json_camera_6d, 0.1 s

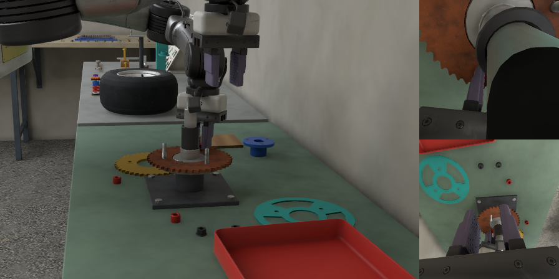R 24 -100 914, -3 96 27, -95 6 -30, 30. L -19 5 1205, -5 98 20, -94 -11 31, 16. Base. Camera 418, 3 -96 -27
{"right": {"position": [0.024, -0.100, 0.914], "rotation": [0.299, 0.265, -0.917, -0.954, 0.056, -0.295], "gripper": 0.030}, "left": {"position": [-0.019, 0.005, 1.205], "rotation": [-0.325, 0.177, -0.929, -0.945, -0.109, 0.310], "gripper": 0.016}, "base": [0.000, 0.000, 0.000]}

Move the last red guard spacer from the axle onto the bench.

{"right": {"position": [0.024, -0.100, 0.914], "rotation": [0.299, 0.265, -0.917, -0.954, 0.056, -0.295], "gripper": 0.030}, "left": {"position": [-0.019, -0.003, 1.203], "rotation": [-0.325, 0.177, -0.929, -0.945, -0.109, 0.310], "gripper": 0.009}, "base": [0.000, 0.000, 0.000]}
